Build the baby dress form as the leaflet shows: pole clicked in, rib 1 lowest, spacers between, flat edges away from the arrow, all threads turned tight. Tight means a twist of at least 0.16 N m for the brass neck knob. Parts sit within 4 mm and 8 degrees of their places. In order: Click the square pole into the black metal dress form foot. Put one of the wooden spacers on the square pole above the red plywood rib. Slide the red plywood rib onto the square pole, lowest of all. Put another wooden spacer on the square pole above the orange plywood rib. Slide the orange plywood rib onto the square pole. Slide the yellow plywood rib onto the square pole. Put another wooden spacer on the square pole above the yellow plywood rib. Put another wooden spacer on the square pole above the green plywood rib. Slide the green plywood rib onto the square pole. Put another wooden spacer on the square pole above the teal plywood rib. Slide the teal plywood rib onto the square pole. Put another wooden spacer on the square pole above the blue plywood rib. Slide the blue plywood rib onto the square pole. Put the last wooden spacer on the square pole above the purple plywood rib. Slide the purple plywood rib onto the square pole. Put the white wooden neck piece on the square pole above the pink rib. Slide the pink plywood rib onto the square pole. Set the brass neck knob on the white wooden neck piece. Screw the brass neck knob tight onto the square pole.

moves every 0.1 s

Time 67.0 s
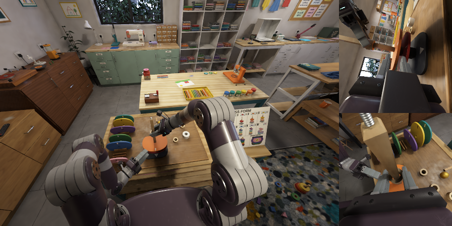C543 R475645357424564507509500600036e534556310 L465667337556503583504600493030e423599304

R501547499 L456484502484501489500
R501540499 L454482511485501489500
R501526499 L455481519486501490500
R501513499 L456481523486500491500
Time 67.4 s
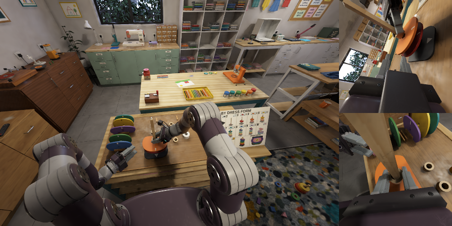C543 R476662357424564507509500600036e532567317 L447660340559511580520594472030e411585294

R501504499 L457482526485500491500
R501500499500500500519 L458483527485500491500
L458483527485500492500
R501498499 L459482527484499492500
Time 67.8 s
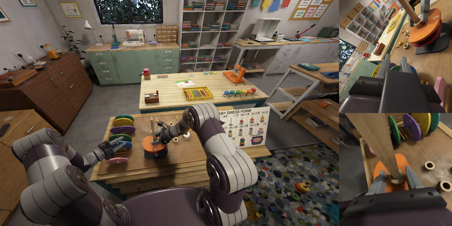C543 R476663357424564507509500600055e532568317 L428653350561520576532582453030e408576292

R507494498 L460482527484498492500
R515488498 L461481526485498492500
R525481500 L461480526485497493500
R531477504500500499511 L462480525485496493500
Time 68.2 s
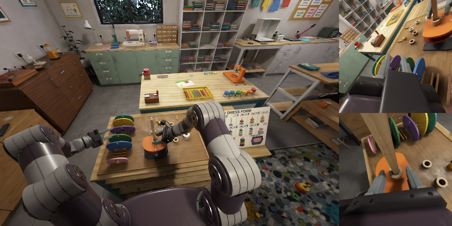C543 R482659356424564508509499600055e536564315 L411646361563530572542565437030e406573293

R533480517500502498500 L470484521487496495500
R530486531500504497500 L478489515490497496500
R518490543500505498500 L489494508494498498500
R505492549500507499500
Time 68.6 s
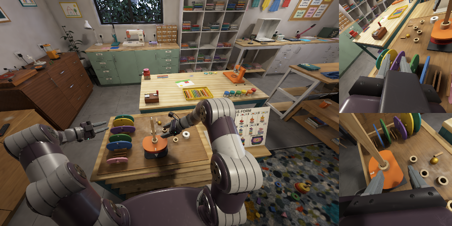C543 R492653368426566511514499599066e541562317 L401641368562536569548552429030e403574294

R493494551500508500500 L501498500
R486495550500509500500
R482495549500509500500
R480495548500509501500
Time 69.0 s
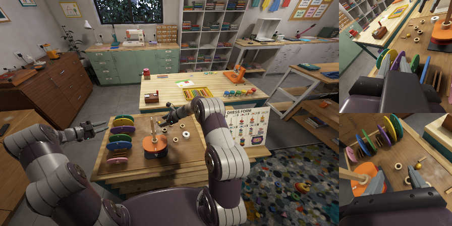C543 R487651389428567518525500597066e538568326 L401641368562537570548552430030e404574294

R478495548501510502500
R479495547502510502500
R482495539502509502500
R487495528502507502500
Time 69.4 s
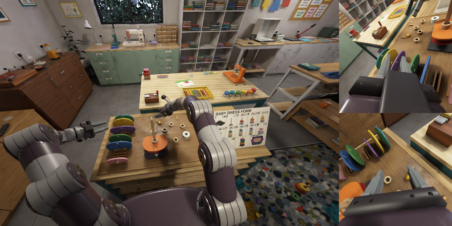C543 R478649407430566527537501593066e533577333 L401641368562536570548552430030e404574294

R493496514
hold
hold
hold
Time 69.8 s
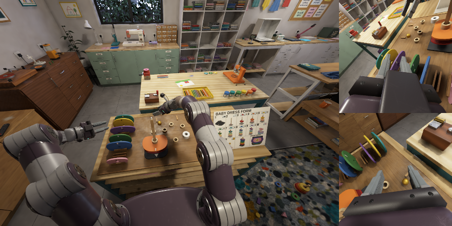C543 R476649411430565530539500592066e531579334 L401641368562536570548552430030e404574294

hold
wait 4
R502499499 L502499499
hold
R502499499
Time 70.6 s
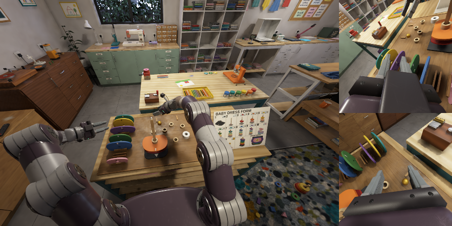C543 R476649411430564530540500592066e532579334 L401641368562536570548552430030e404574294

hold
hold
B500504496
B499516483
B498532466
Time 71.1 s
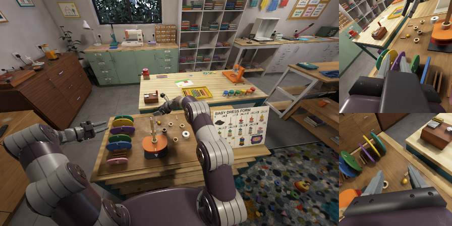C544 R475649411429564530540500592066e530579334 L400641367562537569548552430030e402574293

B497546452
R496499498 B497553446
B498553446
B498545453
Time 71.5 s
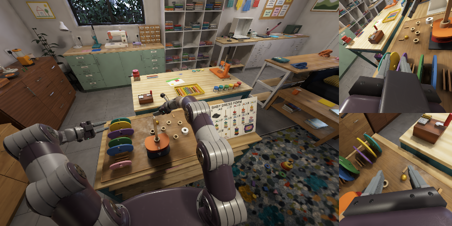C543 R477649411430564530540500592066e532579335 L401641368562536570548552430030e405574294

B498531467
B499515484
B497512487
B493521476
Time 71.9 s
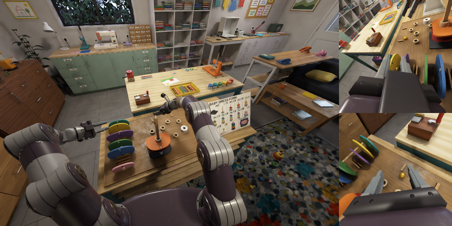C544 R477649411430564530540500592066e532579334 L401641368562537569548552430030e404573293

B489536460
B486547450
B485552446
B486549449
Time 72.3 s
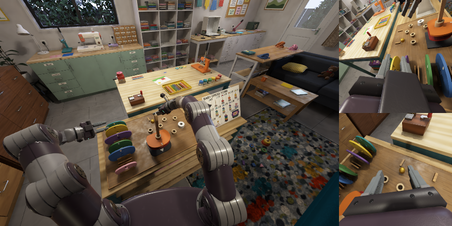C543 R476649411430564530540500592066e532579335 L401641368562536570548552430030e404574294

B489539458
B493524473
hold
hold
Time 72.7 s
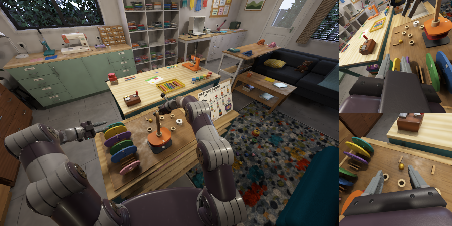C543 R477649412430565530540500592066e533579335 L402641368562536569548552430030e406574294

hold
hold
hold
hold
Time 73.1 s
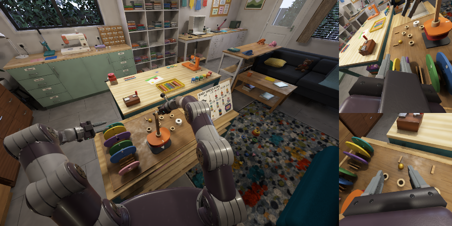C543 R476649411430564530540500592066e532579334 L401641368562536569548552430030e404574294

hold
hold
R501500499 L501500499
R500506499e500508501 L501506499e500508501
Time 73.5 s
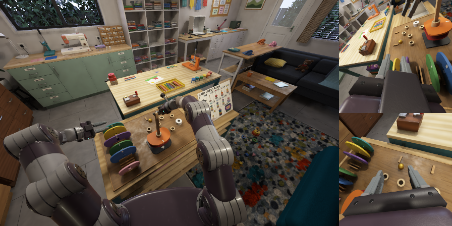C543 R476649411430564530540500592066e531579334 L401641367562536569548552430030e404574294

R501514499e500516501 L501514499e500516501
R501518499e500521500 L501517499e500520500
R501514499e500517500 L501514499e500517500
R501507499 L501506499
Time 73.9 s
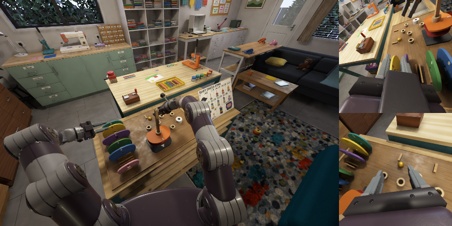C544 R476649411430565530540500592066e532579334 L401641367562536569548552430030e404574293

hold
hold
hold
R501499499
R501500499
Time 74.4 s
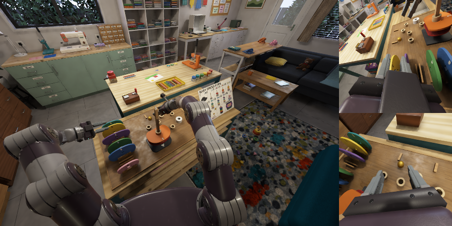C543 R476649411430564530540500592066e532579334 L401641367562536569548552430030e404574294

R503507499 L497502500498500498500
R505517499 L492505502494500496500
R507531499500501500500 L486510504490501493500
R509540499500502500500 L481514504486501491500
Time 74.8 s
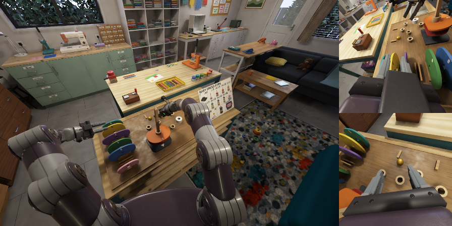C543 R478656411430565531540500592066e532583336 L397643369565538566551543425030e401579296

R509538499 L478516504484500490500
R507528499 L478515505483499490500
R504514499 L481517504483498491500
R503504499 L485518503484498492500
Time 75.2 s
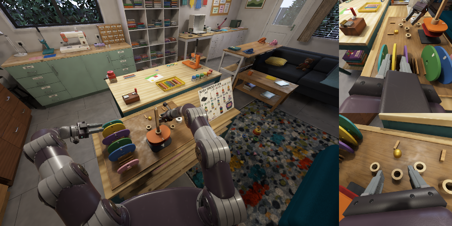C544 R480669411430565531541500591066e533591338 L388651370571543556555516418030e395595299

L491516502487498494500
L496513501490498496500
L500506501495498498500
L501501500
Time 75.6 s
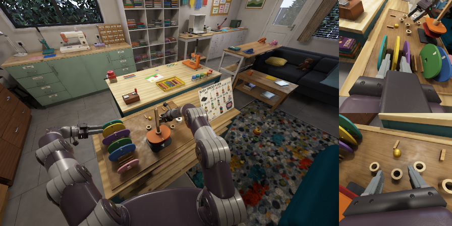C543 R480669411430565531541500591066e533591338 L385656371573546551558500418030e393605300

L501499499
hold
hold
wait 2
R496507501501501501500 L506507501
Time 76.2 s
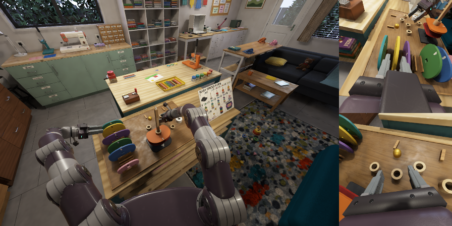C543 R480669411430565531541500591066e533591338 L385657371573545552558500419030e393605300

R492515503 L510516503
R491523503 L514523505
R492525503 L514524506
R495521502 L512519505
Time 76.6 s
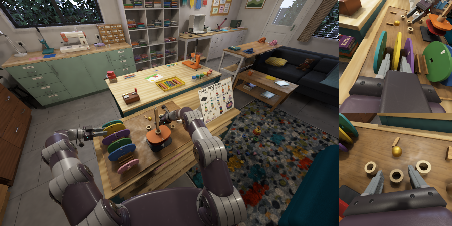C544 R477677412430564532542500591066e530599340 L390665373573545552558500418030e394609302

R498514501 L508513503
R500506500 L504506500
R500502499500501500460 L502501499500500500470
R501499498500501500460
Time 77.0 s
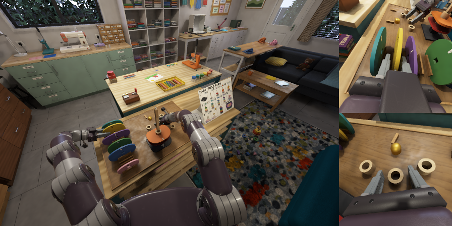C543 R476682413430564533542500591059e530603341 L391669374573545552558500418022e395612303

R501499499500500500460
R501499499500500500490
R501499499500500500490
R501499499500500500490
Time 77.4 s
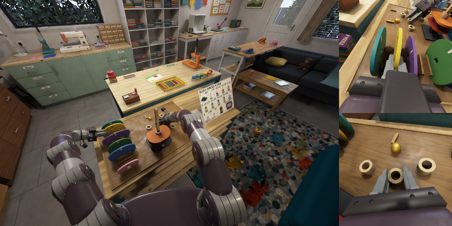C543 R476682413431564533542500591039e530602340 L391669374573545552558500418013e395612303

R501497499 L501496499
R501488499 L501486499
R501476498 L501473499
R502461497500499500500 L501457499
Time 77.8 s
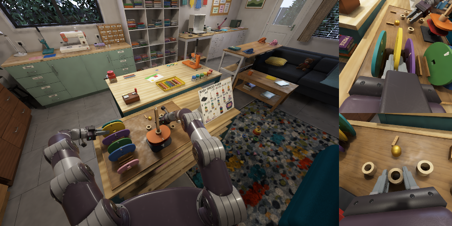C544 R476677413431564533543500590039e530599339 L391664374573545552558500419013e395607303

R503452494500498499500 L503448498502501501500
R505449489499497497500 L508448496506502503500
R507450483498496495500 L515454493512502506500
R510452478498495494500 L523461488517502509500
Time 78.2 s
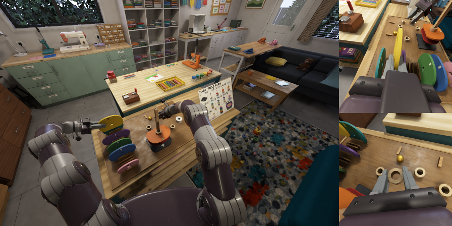C544 R478657409432567530540499592039e531581334 L394645373571544555557510418013e399588300

R511452476498495494500 L529466484521503511500
R512453474498495494500 L534468481522503513500
R511454474498495494500 L537468481522502513500
R512454475498496495500 L538468480523501514500
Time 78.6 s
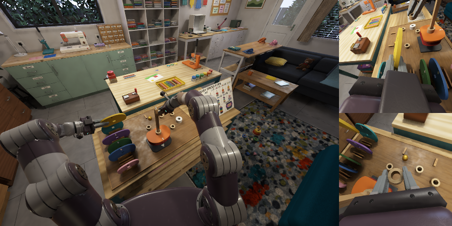C543 R482638399436573525534497594039e534564325 L407631367564538566550544426013e409566292

R512454476499496495500 L539468479523501514500
R513453477499496495500 L540468478523501514500
R515453478499496495500 L541468478523501515500
R516454478498496495500 L541468478523500515500
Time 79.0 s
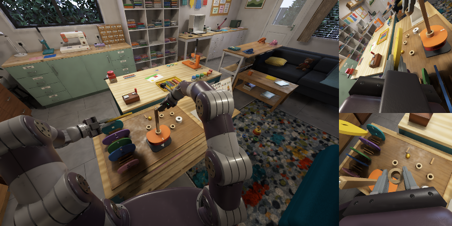C543 R487619390440577521529496596039e537552314 L423618359557528578537575446013e424552281

R516454478498496495500 L540469478522499514500
R515455476498496495500 L539469478522499514500
R514454472497495495500 L539469478522499515500
R510457467496495495500e503491489 L539469478522499515500e530485474
